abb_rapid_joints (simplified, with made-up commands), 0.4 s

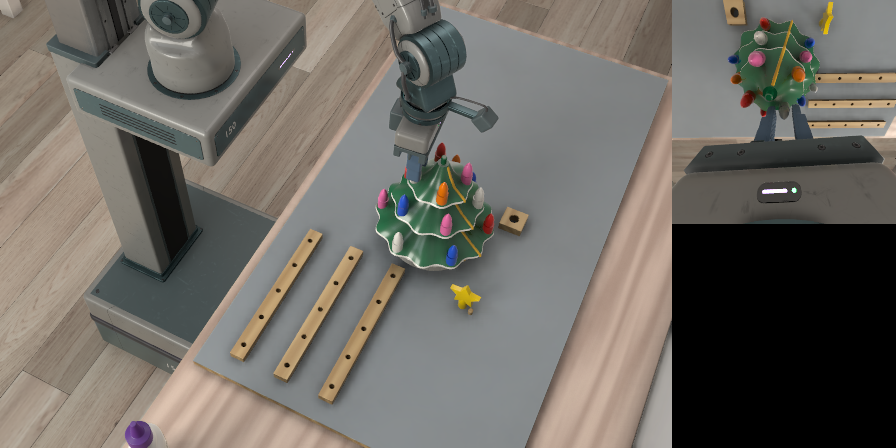R joints -15 26 -33 106 17 53 -31, 529 -93 191, 0 0 -100, 9 -100 0, 22. Torso joints 574. Base. Camera 786 -860 1155, -27 52 -81, 89 46 0
MoveAbsJ [-14.6,25.8,-32.7,106.2,17.0,52.8,-30.8], v10, fine, tool0;
g_MoveTo 22.5;
Set_torso [573.7];
Set_base [0.0,0.0,0.0];

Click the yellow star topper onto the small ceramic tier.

MoveAbsJ [-14.9,24.8,-33.1,105.6,16.2,54.3,-30.2], v10, fine, tool0;
